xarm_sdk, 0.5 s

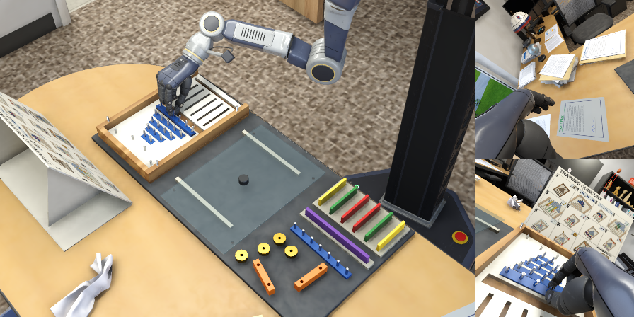R 361 -542 51, 37 4 -93, 90 -26 35, 0, tips 15 39 124, 16 55 126, 6 45 64, -10 42 58, -21 41 52. L 371 334 413, 0 0 -100, -100 0 0, 96, tips 15 12 123, 21 -106 124, 4 -106 125, -13 -107 122, -28 -104 102. Base. Camera 1179 297 1189, -52 -40 -76, -58 82 -4
right.set_servo_cartesian([361.0, -541.6, 51.2, 159.5, -7.4, 76.8])
right.set_gripper_position(0)
right.move_thumb(14.8, 38.5, 124.5)
right.move_index(16.2, 54.7, 125.6)
right.move_middle(6.2, 44.9, 64.5)
right.move_ring(-9.7, 42.1, 57.7)
right.move_little(-21.3, 41.2, 52.4)
left.set_servo_cartesian([370.7, 333.8, 413.3, 179.8, -0.1, -90.0])
left.set_gripper_position(850)
left.move_thumb(15.0, 12.0, 123.1)
left.move_index(21.1, -105.6, 124.2)
left.move_middle(4.0, -106.2, 125.3)
left.move_ring(-12.5, -106.9, 121.5)
left.move_little(-28.1, -104.4, 102.2)
base.move(0.0, 0.0, 0.0)

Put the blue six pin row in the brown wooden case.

right.set_servo_cartesian([365.9, -542.1, 50.5, 175.2, -6.9, 74.8])
right.move_thumb(15.7, 47.0, 121.7)
right.move_index(17.0, 46.4, 122.8)
right.move_middle(6.2, 44.8, 65.0)
right.move_ring(-9.9, 41.5, 57.3)
right.move_little(-20.3, 40.3, 53.0)
left.set_servo_cartesian([370.7, 333.7, 413.3, 179.8, -0.2, -90.0])
base.move(-0.2, 0.0, 0.0)
